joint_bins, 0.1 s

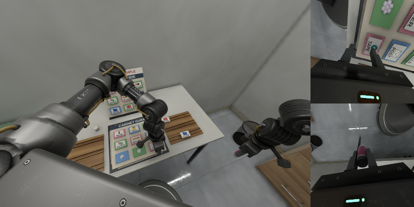R joints 104 50 -121 126 -68 -4 118, 411 -331 103, 0 0 -100, -71 71 1, 25. L joints 87 11 -113 123 -64 -14 143, 343 72 32, -6 -10 -99, 82 57 -11, 49. Torso joints 746. Base. Head 16 47. Camera 127 22 637, 66 19 -73, 28 -96 0

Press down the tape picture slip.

128 128 128 127 128 128 127 0 131 129 130 118 127 136 117 114 128 128 128 128 128 128
